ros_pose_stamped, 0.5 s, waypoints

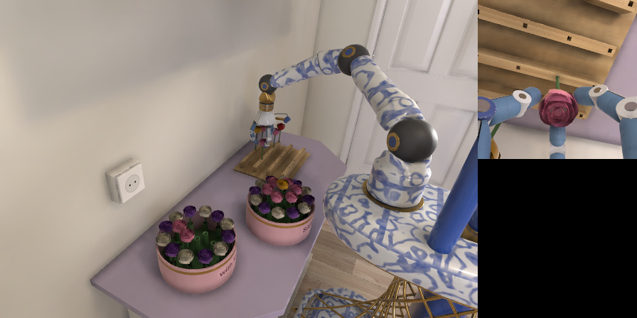R 579 -230 125, 0 1 -100, 22 98 1, 40, tips 0 -28 146, 24 14 146, -24 14 147. Base. Camera 96 815 725, 43 -74 -52, -86 -51 3
pose: {position: {x: 0.5795, y: -0.2303, z: 0.1253}, orientation: {x: 0.109, y: 0.994, z: 0.005, w: 0.002}}
gripper: {position: 0.0397}
thumb: {thumb_x: 0.0000, thumb_y: -0.0277, thumb_z: 0.1462}
index: {index_x: 0.0242, index_y: 0.0139, index_z: 0.1462}
middle: {middle_x: -0.0242, middle_y: 0.0141, middle_z: 0.1465}
base: {forward: 0.0000, left: 0.0000, turn_left: 0.000}

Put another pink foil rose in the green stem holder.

pose: {position: {x: 0.5786, y: -0.2309, z: 0.1235}, orientation: {x: 0.110, y: 0.994, z: 0.005, w: 0.002}}
gripper: {position: 0.0178}
thumb: {thumb_x: 0.0000, thumb_y: -0.0224, thumb_z: 0.1450}
index: {index_x: 0.0170, index_y: 0.0094, index_z: 0.1440}
middle: {middle_x: -0.0166, middle_y: 0.0098, middle_z: 0.1444}
